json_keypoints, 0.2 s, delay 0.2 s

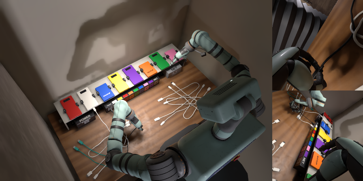R 498 -268 1046, 8 -2 -100, 25 97 0, 61, tips 13 -11 103, 13 89 104, 5 37 62. L 361 103 840, 7 -31 -95, 98 22 0, 1, tips 14 -29 90, 16 -49 91, 6 -37 53. Base. Camera -61 446 2074, 44 -32 -84, -56 -83 2
{"right": {"points": [487.8, -265.4, 1165.7, 487.5, -306.8, 1046.1, 507.7, -228.6, 1046.2], "thumb": [12.7, -10.6, 103.2], "index": [13.2, 88.8, 103.9], "middle": [5.4, 36.7, 62.4]}, "left": {"points": [353.3, 139.9, 954.1, 371.7, 105.5, 840.2, 351.1, 100.8, 840.2], "thumb": [14.1, -29.4, 89.9], "index": [16.0, -49.0, 91.1], "middle": [5.7, -37.3, 52.5]}, "base": [0.0, 0.0, 0.000]}

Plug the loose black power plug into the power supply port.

{"right": {"points": [487.5, -265.2, 1165.8, 487.2, -306.5, 1046.2, 507.4, -228.6, 1046.3], "thumb": [12.6, -10.3, 103.3], "index": [13.8, 89.0, 104.3], "middle": [5.4, 36.7, 62.5]}, "left": {"points": [339.0, 167.7, 1026.6, 370.0, 145.0, 912.5, 354.4, 132.6, 912.5], "thumb": [16.3, -43.5, 82.4], "index": [18.1, -35.3, 82.6], "middle": [5.8, -37.8, 52.5]}, "base": [0.1, 0.0, 0.000]}
